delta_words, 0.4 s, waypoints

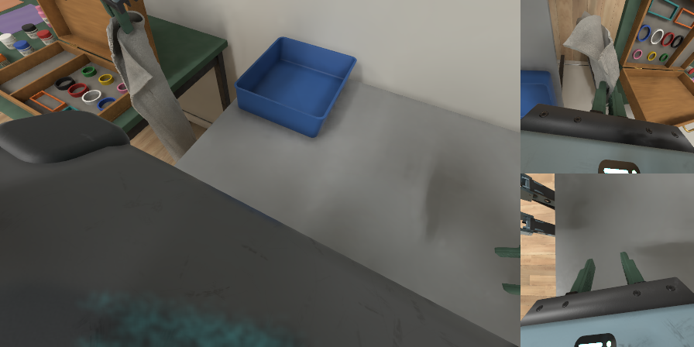R 410 363 26, -47 87 17, 32 0 95, 47. L -289 210 485, -19 92 35, -82 -35 45, 6. Base. Head 29 60. Camera 504, 0 87 50, 100 0 0

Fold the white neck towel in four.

L right 0 tipaway 0 open 1 B500500500 E499500
